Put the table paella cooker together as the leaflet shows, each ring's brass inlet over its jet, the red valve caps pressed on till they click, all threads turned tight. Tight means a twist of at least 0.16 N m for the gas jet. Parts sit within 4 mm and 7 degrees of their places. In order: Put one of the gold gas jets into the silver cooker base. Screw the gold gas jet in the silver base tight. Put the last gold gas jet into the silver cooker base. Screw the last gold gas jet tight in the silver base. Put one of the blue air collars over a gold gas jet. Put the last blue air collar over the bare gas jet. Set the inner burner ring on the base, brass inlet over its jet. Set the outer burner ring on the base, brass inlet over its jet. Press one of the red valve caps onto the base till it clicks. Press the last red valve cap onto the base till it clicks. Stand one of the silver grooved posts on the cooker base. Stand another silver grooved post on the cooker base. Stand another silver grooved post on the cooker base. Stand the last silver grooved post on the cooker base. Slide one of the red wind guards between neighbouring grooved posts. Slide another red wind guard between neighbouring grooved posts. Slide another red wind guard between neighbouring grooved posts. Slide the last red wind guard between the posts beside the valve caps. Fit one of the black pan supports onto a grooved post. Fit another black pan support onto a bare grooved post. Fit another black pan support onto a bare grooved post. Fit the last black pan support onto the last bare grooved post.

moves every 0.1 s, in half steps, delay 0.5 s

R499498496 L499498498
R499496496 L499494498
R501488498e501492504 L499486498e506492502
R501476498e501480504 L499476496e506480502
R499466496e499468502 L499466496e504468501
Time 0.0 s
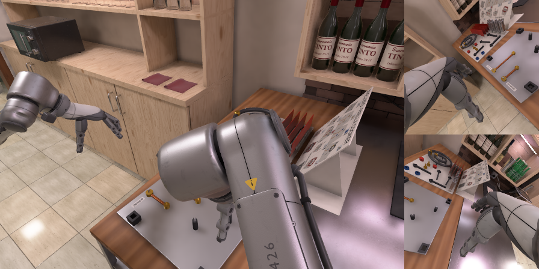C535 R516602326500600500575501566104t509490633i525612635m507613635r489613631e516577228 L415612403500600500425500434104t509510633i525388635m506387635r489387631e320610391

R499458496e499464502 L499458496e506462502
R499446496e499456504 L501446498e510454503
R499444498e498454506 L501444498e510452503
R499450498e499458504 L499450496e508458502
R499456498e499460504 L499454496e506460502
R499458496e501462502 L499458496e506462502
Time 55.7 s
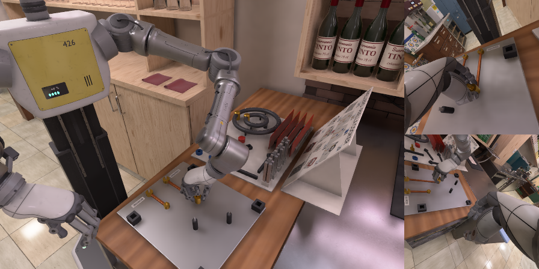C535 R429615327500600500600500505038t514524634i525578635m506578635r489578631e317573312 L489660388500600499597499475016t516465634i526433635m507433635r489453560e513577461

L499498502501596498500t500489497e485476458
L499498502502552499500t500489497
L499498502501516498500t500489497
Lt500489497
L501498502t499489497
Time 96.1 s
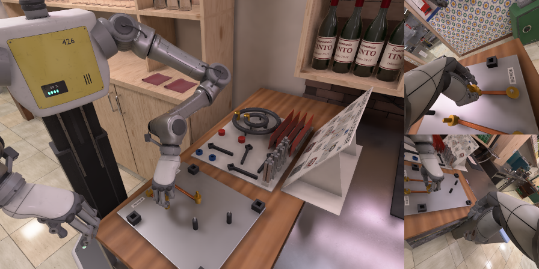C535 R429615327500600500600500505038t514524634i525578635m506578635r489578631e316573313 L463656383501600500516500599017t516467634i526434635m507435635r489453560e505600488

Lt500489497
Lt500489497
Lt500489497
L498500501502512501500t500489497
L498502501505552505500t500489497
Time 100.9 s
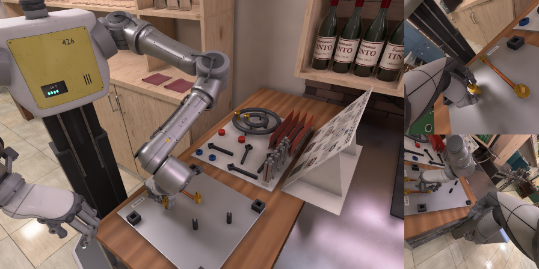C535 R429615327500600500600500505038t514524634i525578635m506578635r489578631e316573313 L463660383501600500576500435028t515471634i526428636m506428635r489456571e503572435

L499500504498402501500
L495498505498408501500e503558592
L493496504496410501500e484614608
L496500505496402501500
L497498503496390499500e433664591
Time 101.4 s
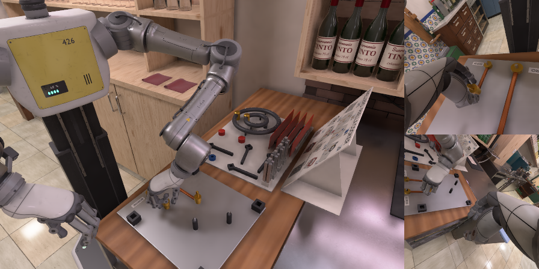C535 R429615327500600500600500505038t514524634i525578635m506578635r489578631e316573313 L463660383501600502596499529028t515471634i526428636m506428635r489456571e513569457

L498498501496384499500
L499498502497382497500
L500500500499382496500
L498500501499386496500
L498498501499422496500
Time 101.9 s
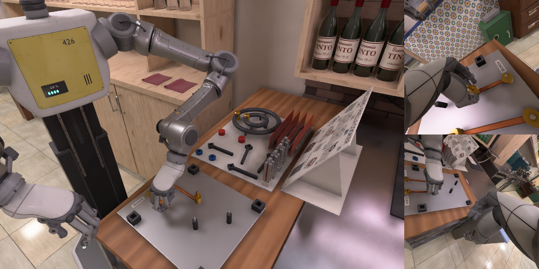C535 R429615327500600500600500505038t514524634i525578635m506578635r489578631e316573313 L463660383499600502543499590028t515471634i526428636m506428635r489456571e512586480

L498498501499466496500
L499498502
hold
Lt500499500i500502500m500501500
Lt501496500i500506499m500504500
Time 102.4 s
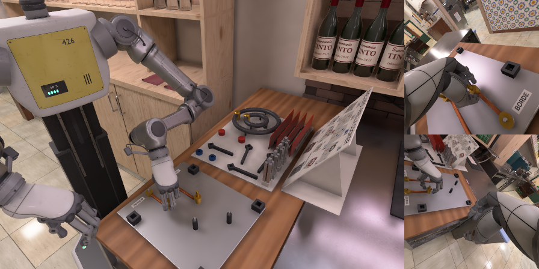C535 R429615327500600500600500505038t514524634i525578635m506578635r489578631e317573313 L463660383498600500447499585028t515471634i526428636m506428635r489456571e488621486

Lm500505500
Lt501496500i500505500m500505500
Lt501497500i500504500m500505500
Lt500502500i500504500m501500500
Lt500499500i500501500m500501500
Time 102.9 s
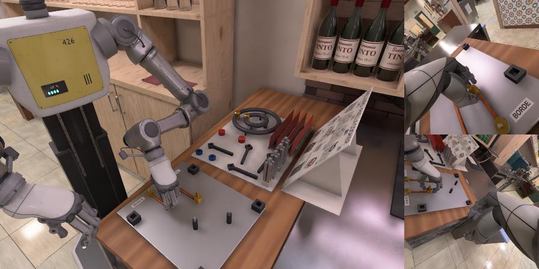C535 R429615327500600500600500505038t514524634i525578635m506578635r489578631e317573313 L463659383500600500441500581027t515471634i526429636m506428635r489456571e484625483

Lt501494498i499502499m500503498r500500499
Lt501491498i499503499m500504498r500500497
Lt500493499
L499498502500504500500t500493499i499504499m500504499r500500497
L501498502500538500500t500493499r500500497
L503498503501580498500t500493498r500500497e578424533
L503498505500606500500t500493498r500500497
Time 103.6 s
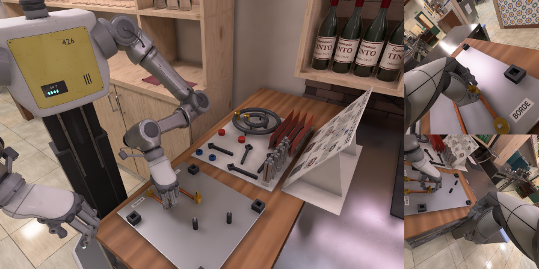C535 R429615327500600500600500505038t514524634i525578635m506578635r489578631e316573313 L463659383500600500442500581019t515468634i526435635m507433636r489456571e484625483

L503498505499610502500t500491497m500504498r500499497
L503498503499610504500t500491497i499505498m500505498r500499497
L501498502499612502500t500490497
L501498502501606502500t500490497r500499498
L504498501501598502500t500490498
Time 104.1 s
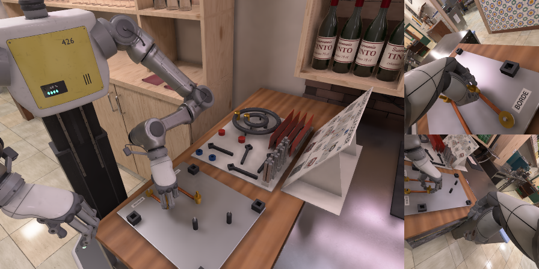C535 R429615327500600500600500505038t514524634i525578635m506578635r489578631e317573313 L463660383501600501465499594017t516467634i525435635m507433635r489456566e491619486

L506498502501594502500t500491498r500499499
L504498501501594502500t499491498r500499499
L502496499501598502500t499492498m500506498
L500496500501606502500t499492498
L500498500502610501500t499492498
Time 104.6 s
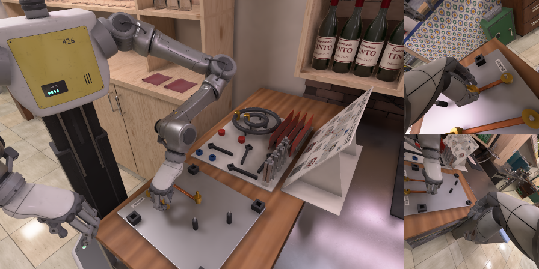C535 R429615327500600500600500505038t514524634i525578635m506578635r489578631e316573313 L463660383502600500557498582016t516467634i525435635m507433635r489455562e512586480

L498498499504610499500t499492498
L498498499504610499500t499492498e452504393
L498498501502612499500t499492498
L498498501501612498500t499491498
L498498501501612498500t499491497e451490417
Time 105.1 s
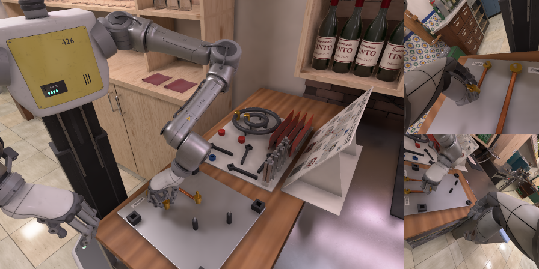C535 R429615327500600500600500505038t514524634i525578635m506578635r489578631e317573313 L463660383501600499599499511016t516466634i526434635m507432635r489454560e513571457

L498498501502612499500t499491497m500505498
L498498501503612497500t499491497
L498496501501596498500t499491497
L498496501501556498500t498490498
Lt498491498
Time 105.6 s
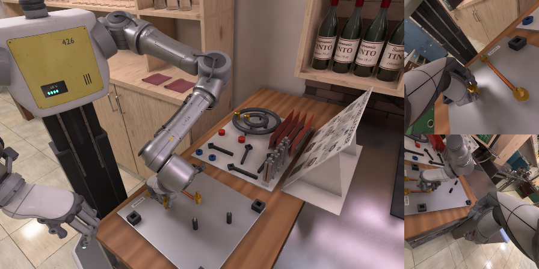C535 R429615327500600500600500505038t514524634i525578635m506578635r489578631e316573313 L463660383500600499565499424017t516467634i526435635m507433635r489454560e503572435

Lt498491498
Lt498491497
Lt499494498i500503499m500503499
Lt500499500i500501500m500501500
L499498504t500501500i500499500m500499500
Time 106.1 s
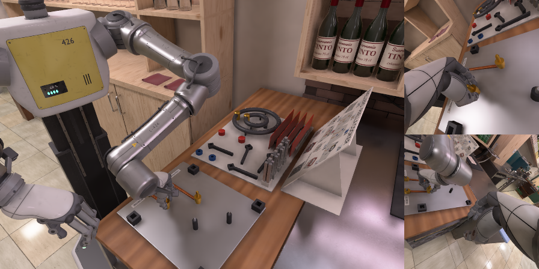C535 R429615327500600500600500505038t514524634i525578635m506578635r489578631e316573313 L463660383500600500489500401017t516467634i526435635m507433635r489454560e495570424

L499498504
Lt500501500i499499500m500499500
Lt500501500m500499500
Lt499504500i500497500m500496500
Li500496500
Lt500502500m500498500
Li500498500m500499500r500502504
L501498502500484500500t500499500i500499500r500503507
L501498502500444500500i500499500r500502508e510506515
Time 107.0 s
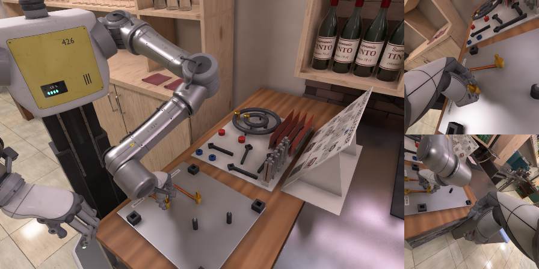C535 R429615327500600500600500505038t514524634i525578635m506578635r489578631e316573313 L463660383501600500488500401021t515469634i526433635m507431635r489454560e495570423

L501498502498408499500r500501506
L501498502498394499500r500500504
L501500504499390502500e537512558
L501498504499390502500
L501498504498388501500r500500501
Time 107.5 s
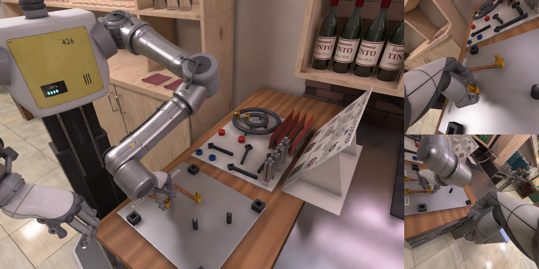C535 R429615327500600500600500505038t514524634i525578635m506578635r489578631e316573313 L463660383501600500491500400028t515472634i526428635m507428635r489456564e495570423

L501498504498388501500e545504590
L501498504498388501500
L503498505498390501500
L503498505498392501500e533488590
L501500504498396501500
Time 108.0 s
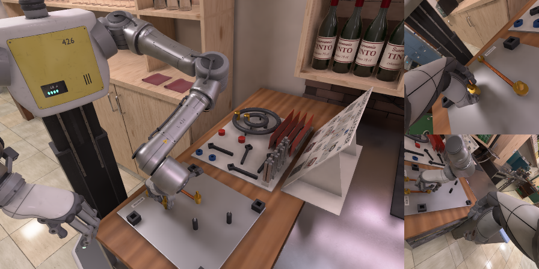C535 R429615327500600500600500505038t514524634i525578635m506578635r489578631e316573313 L463660383501600501572499430027t515471634i526428635m507428635r489457570e503572436

L497498503496402501500e514518583
L493498504495404503500e494586609
L495498505496402501500e471634617
L498500506496396499500
L498498501494390498500
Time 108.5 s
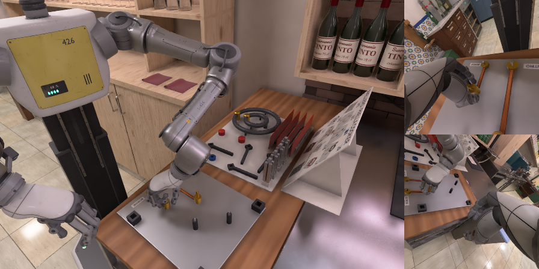C535 R429615327500600500600500505038t514524634i525578635m506578635r489578631e316573313 L464660383502600502598498520027t515471634i526428635m507428635r489457571e513571459

L498498499494388498500
L498500499497388497500
L498500501499388498500
L498498501499390496500
L498498501499422496500
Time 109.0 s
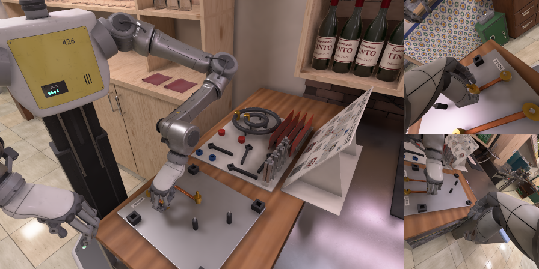C535 R429615327500600500600500505038t514524634i525578635m506578635r489578631e316573313 L463660383500600502548498588027t515471634i526428635m507428635r489457571e510591483

L498498501499464496500
hold
hold
Lt500499500i500501500m500501500
Lt501496500i500505500m500505500
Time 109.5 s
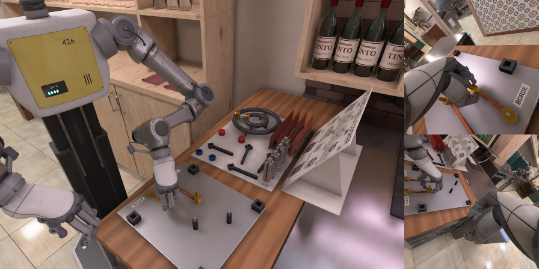C535 R429615327500600500600500505038t514524634i525578635m506578635r489578631e317573313 L463660383499600501455499589027t515471634i526428635m507428635r489457571e486623487

Lm500505500
Lt501496500i500505500m500505500
Lt500501500i500505500m500505500
Lt500501500i500501500m500501500
Lt500495499i499502499m500502499r500500499
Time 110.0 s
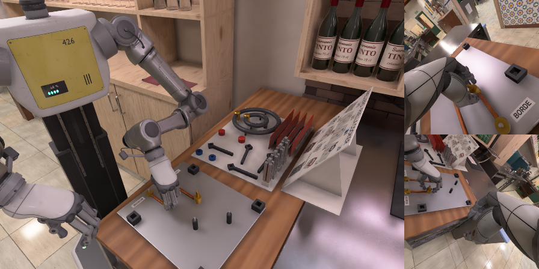C535 R429615327500600500600500505038t514524634i525578635m506578635r489578631e317573313 L463660383500600500441500581027t515471634i526428635m507428635r489457571e482627484

Lt501490498i499504498m500504498r500500497
L499498504500504500500t501488497i499506498m500505497
L499498502500536500500t501489497r500500497e539466515
L499498502500576500500t501489497i499506498m500506497r500500497
L499498502500602500500t500490497m500506498r500500497
L499498502499610502500t500489497r500500497e602380513
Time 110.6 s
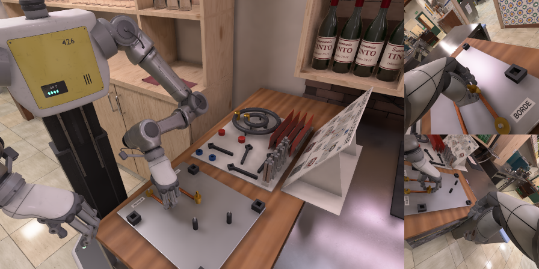C535 R429615327500600500600500505038t514524634i525578635m506578635r489578631e317573313 L463660383501600500441500581019t515469634i526433636m507433636r489457571e482627484

L499498502501610504500t500489497r500499497
L499498504501612504500t500489497i499505499r500499497
L499498504501608504500t500489497r500499497
L501498502501602502500t500489497r500499498
L501498502501600502500t500489497e525392397
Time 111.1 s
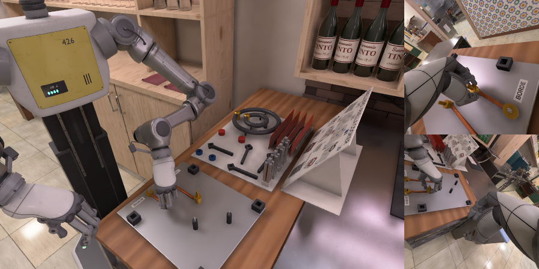C535 R429615327500600500600500505038t514524634i525578635m506578635r489578631e317573313 L463660383502600501482499598017t516467634i526434635m507434635r489457566e493616488

L501498502501600502500t500489497r500498499
L499498502501602502500t500490497
L499498502502606501500t500490498i499507498
L499498502504610501500t500490498
L498498501504612501500t500490498e459502395
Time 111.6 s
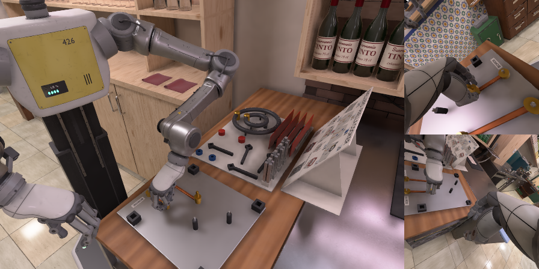C535 R429615327500600500600500505038t514524634i525578635m506578635r489578631e316573313 L463660383502600500569499572017t516467634i526434635m507434635r489455561e514581476

L497498503504612501500t500491497
L499498504502612499500t500490497i499506498
L499498504502612499500t500490497e450494411
L499498504502612499500t500489497
L499498502501612498500t500489497
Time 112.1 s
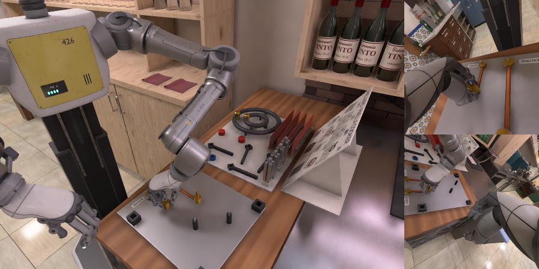C535 R429615327500600500600500505038t514524634i525578635m506578635r489578631e316573313 L463660383501600499599499490016t516466634i526434636m507434635r489453560e511574453

L499498502501612498500t500489497e461486441
L499498504501590496500t500489497
L499498502501550496500t500489497
L499498502501518498500t500489497
Lt500489497
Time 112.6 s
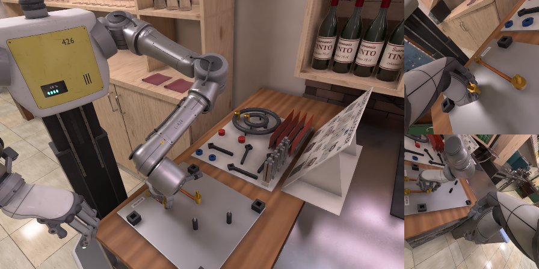C535 R429615327500600500600500505038t514524634i525578635m506578635r489578631e316573313 L463660383499600500547500412016t516467634i526435635m507434635r489453560e500573432

Lt500489497
Lt500494498i499503499m500503499
Lt500499500i500501500m500501500
Lt500501500i500499500m500499500
hold
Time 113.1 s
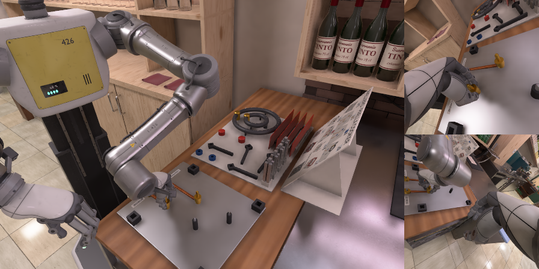C535 R429615327500600500600500505038t514524634i525578635m506578635r489578631e317573313 L463660383500600500488500401016t516467634i526434635m507434635r489453560e495571424

Lt500501500i500499500m500499500
Lt500501500i500499500m500499500
Lt499504500i500496500m500496500
Lm500496500
Lt500502500
Li499498500m500498500r500502505
L501498504500480500500r500503507
L501498504500440500500r500503507
L501498502500406500500r500501506
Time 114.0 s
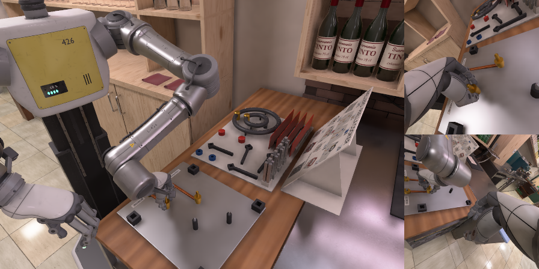C535 R429615327500600500600500505038t514524634i525578635m506578635r489578631e316573313 L463660383501600500488500401022t515470634i527431636m507431635r489453560e495571423

L501500502500392500500e530514548
L503500503498388501500
L501498504498388501500r500500501
L501498504498390501500e543508581
L501498504499390502500
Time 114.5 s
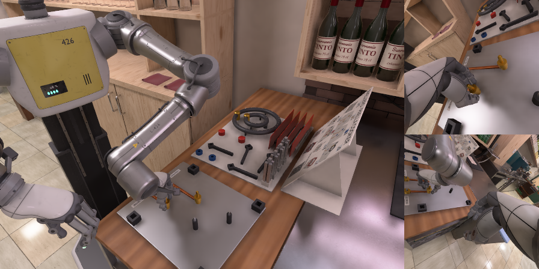C535 R429615327500600500600500505038t514524634i525578635m506578635r489578631e316573313 L463660383501600500505500400028t515472634i526428636m507427635r489456567e496572425

L501498502498390501500
L501498502498388501500e537496596
L501498504498390501500
L501500504496394501500
L496498505496398501500e510536596
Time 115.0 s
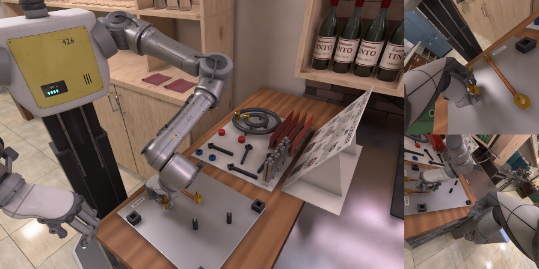C535 R429615327500600500600500505038t514524634i525578635m506578635r489578631e316573313 L463660383502600500585499447028t515472634i526427636m507427635r489457571e506574441

L493498504496398501500e484602614
L495498505496396501500e459640615
L499498504494392500500
L498498501494390498500
L498500501497390497500
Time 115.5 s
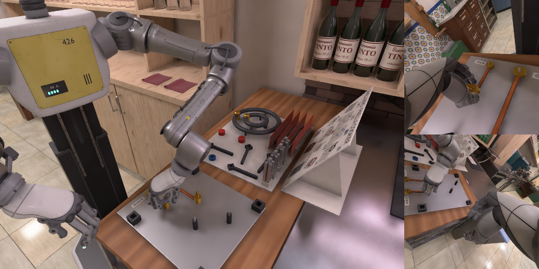C535 R429615327500600500600500505038t514524634i525578635m506578635r489578631e316573313 L464660383502600502592497539028t515472634i526427636m507427635r489457571e514573464

L498500499497388497500
L498500499497388497500
L498498501499398496500
L497498503499436496500
L497498503499474496500
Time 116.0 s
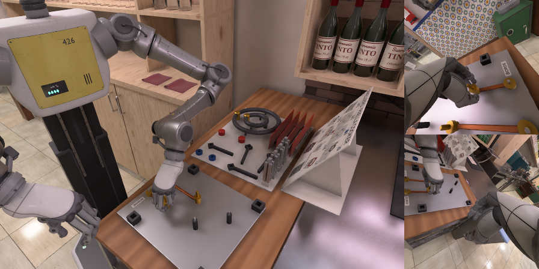C535 R429615327500600500600500505038t514524634i525578635m506578635r489578631e316573313 L463660383500600501524499597028t515472634i526427636m507427635r489457571e504602488

hold
hold
L499498502
Li500501500m500501500
Lt501497500i500504500m500504500
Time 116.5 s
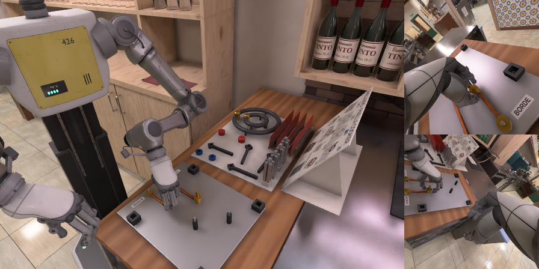C535 R429615327500600500600500505038t514524634i525578635m506578635r489578631e317573313 L463660383499600500443500582028t515472634i526427636m507427635r489457571e480628486

Lt501495500i500505500m500505500
Li500506500m500505500
Lt501496500i500506500m500505500
Lt500500499i500501500m500501500
Lt500495499i499502499m500502499r500500499
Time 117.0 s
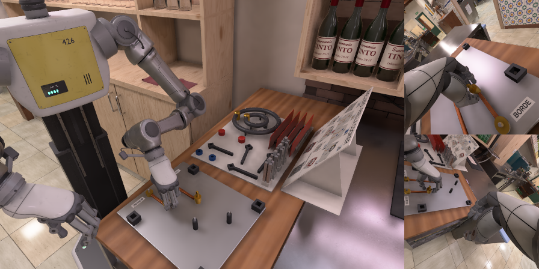C535 R429615327500600500600500505038t514524634i525578635m506578635r489578631e317573313 L463660383501600500441501581028t515472634i526428636m507427635r489457571e479629485

Lt501491497i499504498m500504497r500500497
Lt501488497i499505498m500505497
L500498500502526501500t501490497i499505498r500500497e533474507
L499498498501568502500t501490497i499506498m499506498r500500497
L501498498499600502500t501490498i499505499r500500497
L500496500499610502500t501489498m500505499r500500497
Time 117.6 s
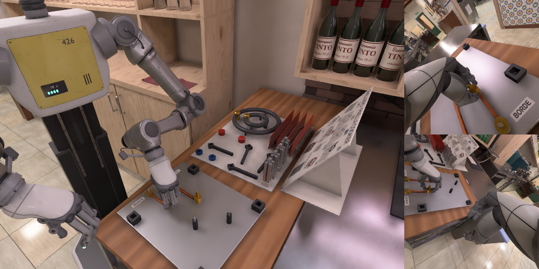C535 R429615327500600500600500505038t514524634i525578635m506578635r489578631e317573313 L463660383501600500441501581019t516468634i526433636m507432636r489457571e479629485

L501496502499612502500t501489497i500503499m500504499r500499497e607368491
L499498502499612504500t501489497r500499497
L502498501499610504500t501488497r500499497
L502498501501606504500t501489497r500499498e559358409
L502498499501604502500t500489497
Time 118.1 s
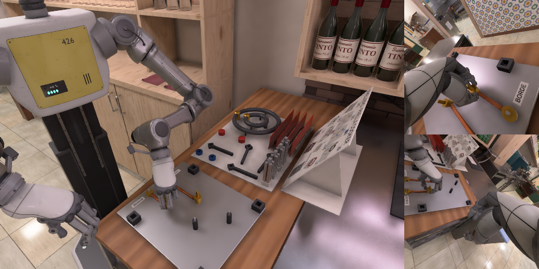C535 R429615327500600500600500505038t514524634i525578635m506578635r489578631e317573313 L463660383501600501478499597017t516468634i525435635m506434635r489456566e491619488

L502498499501604502500t500489497r500498499
L501496498501606502500t500489497
L499496498501608502500t500490498
L496498499501610502500t500490498m500506498
L496498499502612501500t500490498i498505499
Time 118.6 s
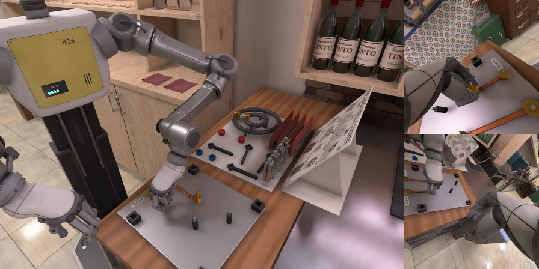C535 R429615327500600500600500505038t514524634i525578635m506578635r489578631e317573313 L463660383501600501568499573017t516467634i526435635m506434635r489455561e512585478

L496498499502612501500t500491497
L496498499502612499500t500490497e450494396
L496498499502612499500t500490497
L496498501502612499500t500490497
L496498501501612498500t500490497e456488429
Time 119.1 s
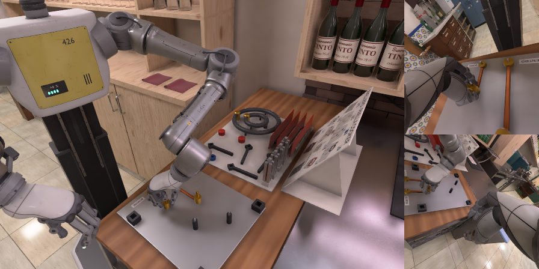C535 R429615327500600500600500505038t514524634i525578635m506578635r489578631e317573313 L463660383500600499599500490017t516466634i526434635m506433635r489453560e510576454

L496498501501612498500t500490497
L498498501501592498500t499491497
L498498501501552498500t499491497
Lt499491497
L498498501500504500500t499491497
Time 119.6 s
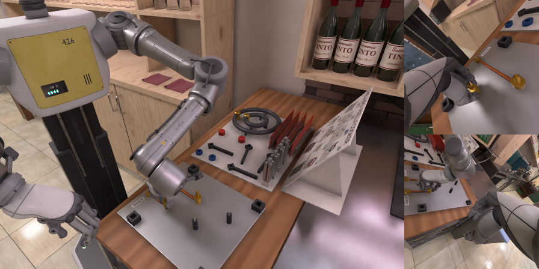C535 R429615327500600500600500505038t514524634i525578635m506578635r489578631e316573313 L463660383499600500548500412017t516466634i525434635m506433636r489453560e500576432

Lt499491498
Lt499491498
Lt499495499i500503499m500504499
Lt500499500i500501500m500501500
Lt500501500i500499500m500499500
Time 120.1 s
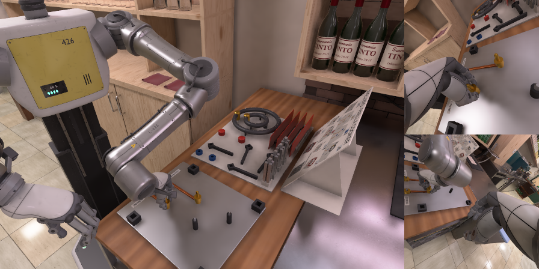C535 R429615327500600500600500505038t514524634i525578635m506578635r489578631e316573313 L463660383500600500488500401017t516466633i525433636m506433636r489453560e495573424

hold
Lt500501500i499499500m500499500
Lt500501500
Lt500503499i499498499m500497499
Li500498499m500497499
Lt500501500
Li500499500
L501498504500480500500i500498500r500501503
L501498504500440500500t500501500r500503506
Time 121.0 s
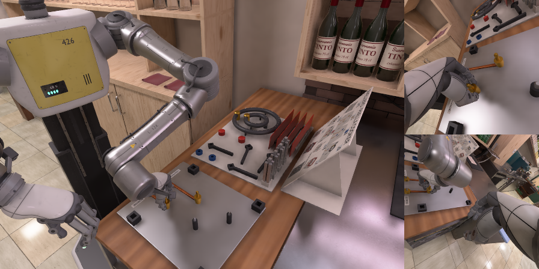C535 R429615327500600500600500505038t514524634i525578635m506578635r489578631e316573313 L463660382500600501487500401021t516468634i525431636m507430636r489453560e495573424

L501500504500406500500i500499500r500503507e522512533
L501500502500392500500r500502507
L501498502500388500500t500501501
L501496502500388500500r500500503e540512572
L501498504498390501500
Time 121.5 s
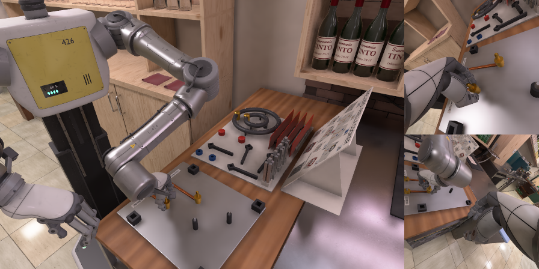C535 R429615327500600500600500505038t514524634i525578635m506578635r489578631e316573313 L462660382500600500492500400026t515469634i525428635m507427635r489453561e495573425

L501498504498388501500e544506594
L501498504498388501500
L501498502498390501500
L501500502498390501500e530498594
L501500504498388501500
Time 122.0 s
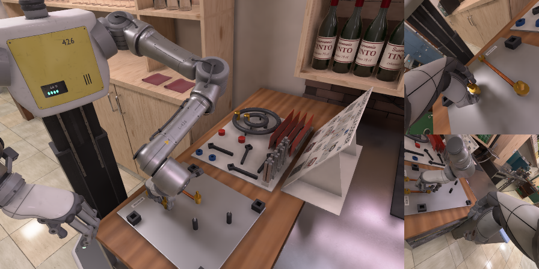C535 R429615327500600500600500505038t514524634i525578635m506578635r489578631e316573313 L463660382501600501573500432028t515471634i525427635m507427635r489457570e503576437

L496498505498390501500e506540604
L495496505496394501500e483588610
L495498505496394501500
L495498503496392499500
L496498501496390499500
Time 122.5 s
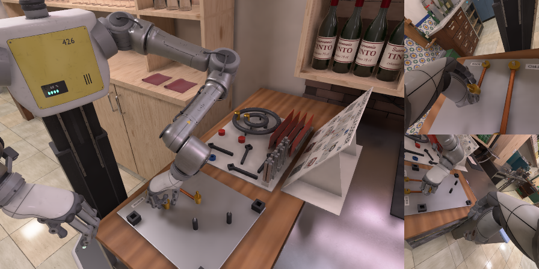C535 R429615327500600500600500505038t514524634i525578635m506578635r489578631e316573313 L463660382501600502598498522028t515471634i525427635m507427635r489457571e512576461

L496498499497388497500
L498498499497388495500
L498498501497388495500
L498498501499404496500
L498498501499444496500
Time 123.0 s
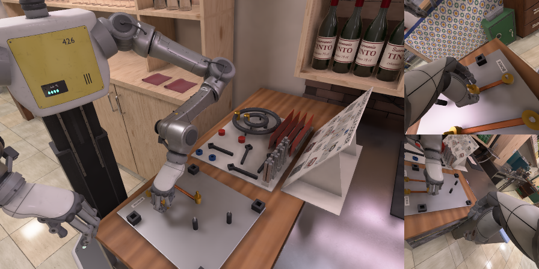C535 R429615327500600500600500505038t514524634i525578635m506578635r489578631e316573313 L463660383499600503539498592028t515471634i525427635m507427635r489457571e507596485

L498498501
hold
L501498504500500500500
L499498502
hold
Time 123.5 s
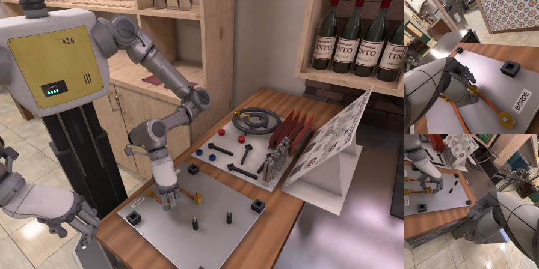C535 R429615327500600500600500505038t514524634i525578635m506578635r489578631e317573313 L463660383499600500449499586028t515471634i525427635m507427635r489457571e483626486

Lt501497500i500502500m500503500
Lt501494500i500504500m500505500
Lm500505500
Lt500500499i500504500m500505500
Lt500500499i500504500m500505500
